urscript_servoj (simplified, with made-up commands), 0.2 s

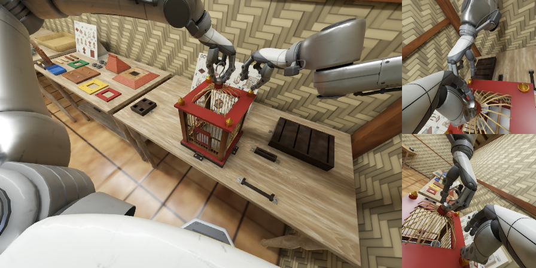R joints 115 61 -113 122 33 -18 86, 617 -1 332, 22 26 -94, 60 72 34, 33, tips 14 26 134, 26 75 135, 7 75 135, -11 44 71. L joints 107 71 -84 122 104 -49 17, 575 104 349, 0 1 -100, -52 85 1, 15, tips 16 -35 134, 26 -66 135, 6 -67 135, -11 -43 65. Torso joints 669. Base. Camera 129 24 584, 61 20 -77, 31 -95 0
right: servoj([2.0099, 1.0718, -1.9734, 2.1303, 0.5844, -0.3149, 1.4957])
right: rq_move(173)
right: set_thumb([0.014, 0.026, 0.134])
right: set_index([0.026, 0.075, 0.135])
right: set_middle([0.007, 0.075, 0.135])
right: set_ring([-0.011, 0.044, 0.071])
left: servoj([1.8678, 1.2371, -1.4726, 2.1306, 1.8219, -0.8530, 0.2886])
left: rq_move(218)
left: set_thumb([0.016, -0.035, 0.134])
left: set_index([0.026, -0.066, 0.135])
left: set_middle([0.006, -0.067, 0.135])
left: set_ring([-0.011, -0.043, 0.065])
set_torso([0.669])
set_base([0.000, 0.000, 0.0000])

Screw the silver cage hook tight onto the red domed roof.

right: servoj([2.0096, 1.0713, -1.9740, 2.1293, 0.5849, -0.3138, 1.4952])
right: set_index([0.026, 0.076, 0.135])
right: set_middle([0.007, 0.076, 0.135])
left: servoj([1.7626, 1.1768, -1.3122, 1.9510, 2.1512, -1.0042, -0.3145])
left: rq_move(253)
left: set_thumb([0.018, -0.060, 0.124])
left: set_index([0.024, -0.054, 0.130])
left: set_middle([0.006, -0.053, 0.128])
left: set_ring([-0.011, -0.044, 0.062])
set_base([0.000, 0.000, 0.0004])
